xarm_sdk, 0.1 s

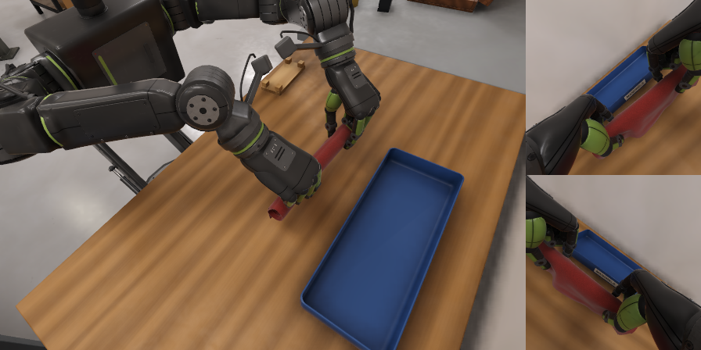R 657 -78 962, -2 14 -99, 99 14 0, 12, tips 16 27 125, 15 64 126, 6 45 63, -10 42 56, -22 42 51. L 661 68 960, -3 -13 -99, -98 21 0, 11, tips 16 -29 125, 15 -64 126, 7 -45 63, -10 -43 56, -22 -42 51. Base. Camera 802 -306 1376, -41 42 -81, 79 61 -8
right.set_servo_cartesian([657.5, -77.6, 962.2, 179.8, -8.0, 98.0])
right.set_gripper_position(109)
right.move_thumb(16.1, 26.9, 124.9)
right.move_index(15.4, 63.6, 126.2)
right.move_middle(6.3, 44.8, 62.7)
right.move_ring(-10.2, 42.4, 55.8)
right.move_little(-21.9, 41.7, 50.8)
left.set_servo_cartesian([660.7, 68.0, 960.5, 179.8, -7.9, -102.0])
left.set_gripper_position(97)
left.move_thumb(15.9, -28.6, 124.7)
left.move_index(14.9, -64.4, 126.3)
left.move_middle(6.5, -44.6, 63.0)
left.move_ring(-10.2, -42.6, 56.1)
left.move_little(-22.0, -42.1, 51.1)
base.move(0.0, 0.0, 0.0)

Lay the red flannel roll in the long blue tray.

right.set_servo_cartesian([657.2, -77.4, 963.6, 179.7, -8.0, 98.2])
right.set_gripper_position(0)
right.move_thumb(19.4, 64.5, 109.1)
right.move_index(22.4, 26.1, 107.3)
right.move_middle(6.3, 44.9, 62.7)
right.move_ring(-10.4, 42.7, 55.5)
right.move_little(-21.5, 41.7, 50.8)
left.set_servo_cartesian([660.3, 67.5, 961.9, 179.8, -8.0, -102.0])
left.set_gripper_position(0)
left.move_thumb(18.9, -64.9, 108.9)
left.move_index(22.9, -25.3, 107.3)
left.move_middle(6.5, -44.6, 62.9)
left.move_ring(-10.3, -42.9, 56.1)
left.move_little(-21.6, -42.0, 51.0)
base.move(0.1, 0.0, 0.0)
